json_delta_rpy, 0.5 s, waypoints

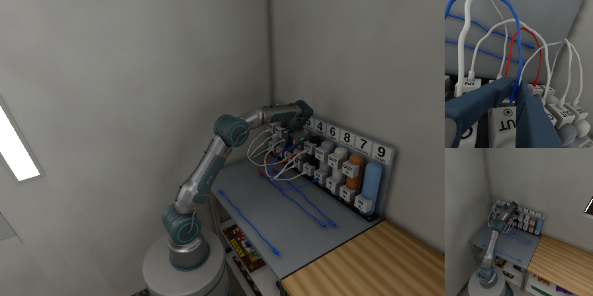R 680 170 199, 0 41 -91, 1 91 41, 12. Base. Camera -55 -765 867, 33 82 -48, 89 -43 -13

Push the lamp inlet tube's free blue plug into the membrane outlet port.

{"arm": {"position": {"x": 11.6, "y": 1.0, "z": 2.0}, "grip": 0.11}, "base": {"forward": 0.0, "left": -0.1, "turn_left": 0.0}}
